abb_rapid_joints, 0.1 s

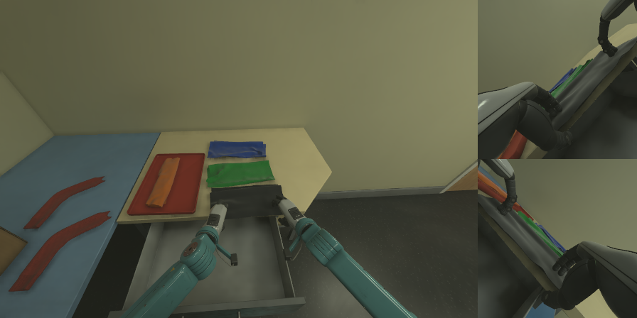R joints 9 26 -31 102 -8 -27 34, 510 -148 803, 47 15 -87, 82 27 50, 42, tips 15 18 124, 21 75 125, 4 75 125. L joints 9 11 -41 100 -38 -43 54, 491 58 803, 49 -7 -87, -86 12 -50, 41, tips 15 -19 124, 21 -75 125, 4 -75 125. Torso joints 324. Base. Head 0 41. Camera 146 0 1388, 75 0 -66, 0 -100 0
T_ROB_R: MoveAbsJ [8.7,26.3,-31.0,102.0,-8.0,-27.2,34.4], vmax, fine, tool0;
T_ROB_R: g_MoveTo 42.2;
T_ROB_R: Set_thumb [15.0,18.2,124.1];
T_ROB_R: Set_index [21.0,75.3,125.4];
T_ROB_R: Set_middle [4.2,75.4,125.2];
T_ROB_L: MoveAbsJ [9.0,11.4,-40.8,100.4,-38.3,-43.3,54.3], vmax, fine, tool0;
T_ROB_L: g_MoveTo 41.2;
T_ROB_L: Set_thumb [14.7,-19.0,123.8];
T_ROB_L: Set_index [21.4,-75.1,125.4];
T_ROB_L: Set_middle [4.2,-75.2,125.2];
Set_torso [324.3];
Set_base [0.0,0.0,0.0];
Set_head [0.0,41.2];

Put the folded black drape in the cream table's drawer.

T_ROB_R: MoveAbsJ [8.7,26.2,-31.0,101.8,-8.1,-27.0,34.4], vmax, fine, tool0;
T_ROB_R: g_MoveTo 42.3;
T_ROB_R: Set_thumb [15.2,17.9,124.1];
T_ROB_R: Set_index [21.0,75.5,125.3];
T_ROB_R: Set_middle [4.3,75.5,125.2];
T_ROB_L: MoveAbsJ [8.9,11.3,-40.7,100.0,-38.6,-42.9,54.5], vmax, fine, tool0;
T_ROB_L: g_MoveTo 41.3;
T_ROB_L: Set_thumb [14.8,-19.5,123.8];
T_ROB_L: Set_index [21.4,-74.7,125.4];
T_ROB_L: Set_middle [4.3,-74.8,125.1];
Set_base [-0.2,-0.1,0.0];
